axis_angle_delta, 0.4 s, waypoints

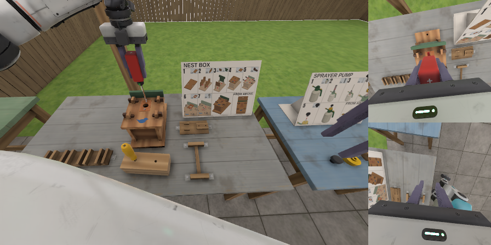R 368 -264 328, 0 0 -100, -95 -32 0, 40. L 535 342 291, -1 0 -100, 33 -94 0, 42. Base. Head 17 52. Camera 141 22 564, 59 18 -78, 29 -96 0

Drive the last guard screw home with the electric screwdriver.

right position: 0.0 0.0 0.0; rotation: -0.77 0.59 0.25 0.1
left position: 0.0 0.0 -0.7; rotation: -0.68 0.36 0.64 0.1; gripper: 3.2
base: 0.0 0.0 0.0
head: -0.1 0.0
